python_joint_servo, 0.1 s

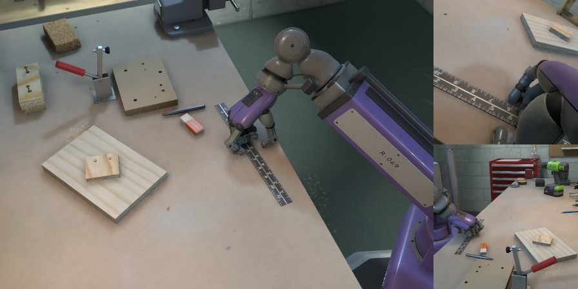R joints 6 120 10 41 -105 -35, 488 92 -3, -22 19 -96, 63 78 0, 18, tips 17 22 105, 17 74 105, 6 36 87, -9 31 78, -18 33 70. Torso joints 301. Camera 248 736 761, 30 -61 -74, -89 -45 0
arm.servo_j([0.098, 2.090, 0.010, 0.713, -1.831, -0.603])
arm.gripper.move(0.018)
arm.move_thumb(0.017, 0.022, 0.105)
arm.move_index(0.017, 0.074, 0.105)
arm.move_middle(0.006, 0.036, 0.087)
arm.move_ring(-0.009, 0.031, 0.078)
arm.move_little(-0.018, 0.033, 0.070)
torso.move(0.301)

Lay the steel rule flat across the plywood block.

arm.servo_j([0.097, 2.087, 0.009, 0.712, -1.828, -0.604])
arm.gripper.move(0.011)
arm.move_thumb(0.017, 0.027, 0.104)
arm.move_index(0.017, 0.069, 0.105)
arm.move_middle(0.006, 0.037, 0.087)
arm.move_little(-0.018, 0.032, 0.071)
